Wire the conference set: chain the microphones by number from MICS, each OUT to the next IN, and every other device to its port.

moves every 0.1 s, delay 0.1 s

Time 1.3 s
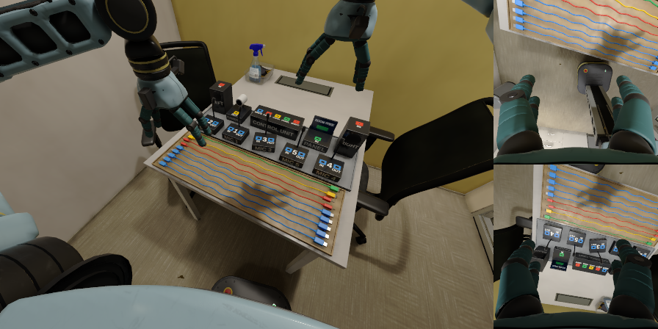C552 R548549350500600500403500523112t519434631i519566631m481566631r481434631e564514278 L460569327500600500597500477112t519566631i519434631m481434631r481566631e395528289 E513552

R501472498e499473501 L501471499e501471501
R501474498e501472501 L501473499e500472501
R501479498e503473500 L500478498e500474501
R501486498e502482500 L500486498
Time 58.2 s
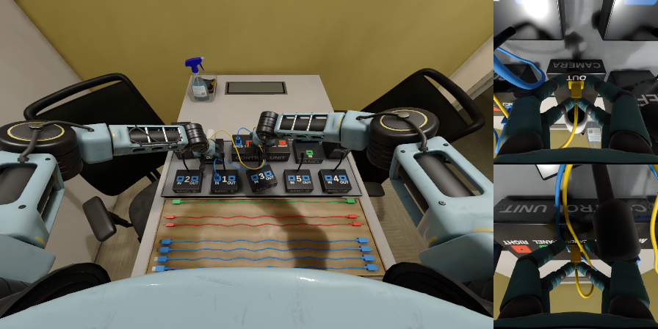C558 R516644370498589546400499498025t519479631i519521631m481509628r481491627e571563303 L460652360500592540400500500025t519521631i519479631m481492627r481510627e409563296 E500557

Rm500482490r500516490 Lm500516491r500485492
Lm500516490
Rm500483490 Lr500485491
hold
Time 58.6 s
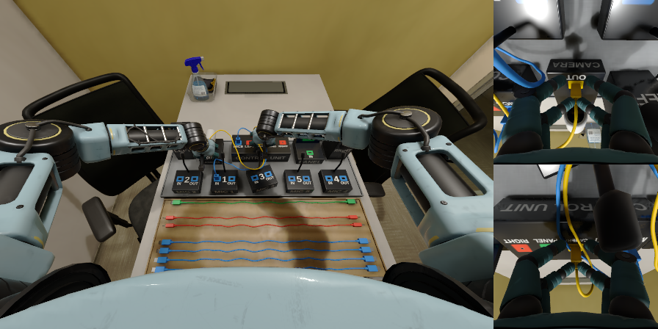C558 R516644370498589545400499498025t519479631i519521631m481510628r481491627e572562302 L460651359500592538400500500025t519521631i519479631m481491627r481510628e409563294 E500557

hold
hold
hold
R501493498t500501500i500499500m500512504r500487505 L501497499t500499500i500501500m500487505r500512504
R501486498500499500500m500514504r500485506 L501495499m500484505r500514504
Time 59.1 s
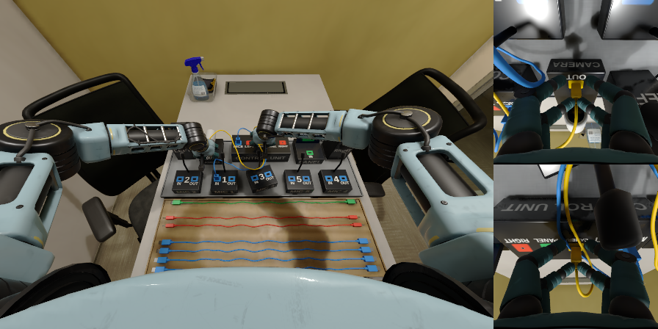C558 R516644370498589545400499499025t519479631i519521631m481510628r481491627e572562302 L460651359500592538400500500025t519521631i519479631m481492627r481510628e409563294 E500557

R501473499498498500500m500515505r500483506 L501492500m500482505r500515504e500494501
R503463498495495499500m500506502r500493502 L500488500m500493501r500505501e499492501
R507454495491491499500m500499500r500500499 L500480501499501500500m500501500r500499500e498488501
R512449490487488498500r500503499 L499470501497503500500
